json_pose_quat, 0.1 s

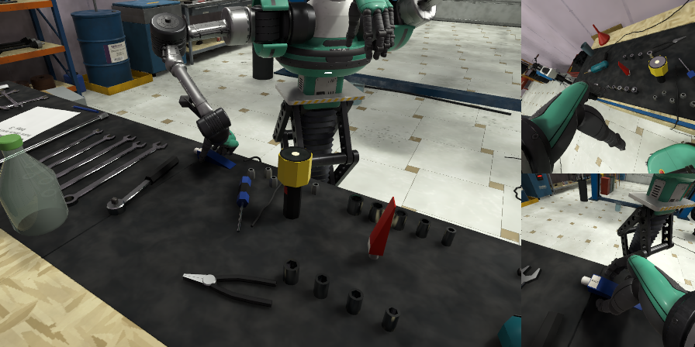R 225 -426 21, -36 -35 -86, -71 70 1, 52, tips 15 13 125, 23 80 125, 6 80 126, -10 40 66, -21 39 60. L 358 -70 332, 0 0 -100, -100 0 0, 96, tips 15 12 123, 21 -106 124, 4 -106 125, -13 -107 122, -28 -104 102. Camera 1126 -479 508, -83 19 -53, 22 98 1
{"right": {"position": [0.225, -0.426, 0.021], "rotation": [0.242, 0.373, -0.890, 0.097], "gripper": 0.052, "thumb": [0.015, 0.013, 0.125], "index": [0.023, 0.080, 0.125], "middle": [0.006, 0.080, 0.126], "ring": [-0.010, 0.040, 0.066], "little": [-0.021, 0.039, 0.060]}, "left": {"position": [0.358, -0.070, 0.332], "rotation": [0.000, 0.707, -0.707, 0.000], "gripper": 0.096, "thumb": [0.015, 0.012, 0.123], "index": [0.021, -0.106, 0.124], "middle": [0.004, -0.106, 0.125], "ring": [-0.013, -0.107, 0.122], "little": [-0.028, -0.104, 0.102]}}

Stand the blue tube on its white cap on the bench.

{"right": {"position": [0.225, -0.426, 0.015], "rotation": [0.240, 0.373, -0.891, 0.097], "gripper": 0.047, "thumb": [0.015, 0.019, 0.124], "index": [0.023, 0.074, 0.125], "middle": [0.006, 0.075, 0.124], "ring": [-0.010, 0.040, 0.065], "little": [-0.021, 0.039, 0.059]}, "left": {"position": [0.358, -0.069, 0.332]}}
